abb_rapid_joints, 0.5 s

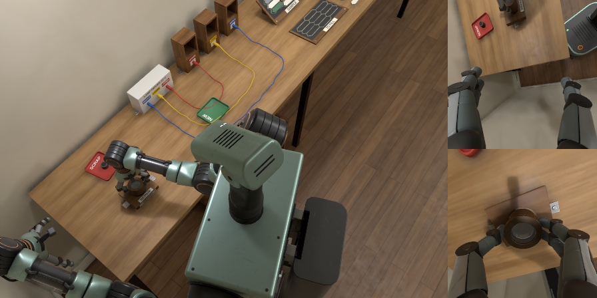R joints 23 -3 75 -4 -99 130, 543 -216 57, -1 -1 -100, -64 -77 1, 50, tips 0 -34 145, 12 33 146, -12 33 146. L joints 43 -5 74 24 -112 -26, 615 99 252, 3 -43 -90, -77 57 -30, 126, tips 0 75 145, 12 -74 147, -12 -74 147. Torso joints 867. Base. Camera -25 295 1368, 19 -49 -85, -96 -28 -5
T_ROB_R: MoveAbsJ [23.4,-3.3,75.4,-3.7,-99.0,130.4], vmax, fine, tool0;
T_ROB_R: g_MoveTo 49.8;
T_ROB_R: Set_thumb [0.0,-33.8,145.0];
T_ROB_R: Set_index [11.5,33.1,146.4];
T_ROB_R: Set_middle [-11.5,33.2,146.4];
T_ROB_L: MoveAbsJ [43.4,-4.9,74.3,23.8,-112.4,-26.2], vmax, fine, tool0;
T_ROB_L: g_MoveTo 126.1;
T_ROB_L: Set_thumb [0.0,75.2,145.4];
T_ROB_L: Set_index [11.5,-74.1,146.5];
T_ROB_L: Set_middle [-11.5,-74.1,146.5];
Set_torso [867.1];
Set_base [0.0,0.0,0.0];

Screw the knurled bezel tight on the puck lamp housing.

T_ROB_R: MoveAbsJ [23.5,-3.1,75.2,-3.2,-99.3,168.3], vmax, fine, tool0;
T_ROB_R: g_MoveTo 35.0;
T_ROB_R: Set_thumb [0.0,-10.2,138.3];
T_ROB_R: Set_index [11.5,14.3,142.3];
T_ROB_R: Set_middle [-11.5,14.4,142.3];
T_ROB_L: MoveAbsJ [43.3,-4.9,74.5,23.8,-112.5,-26.2], vmax, fine, tool0;
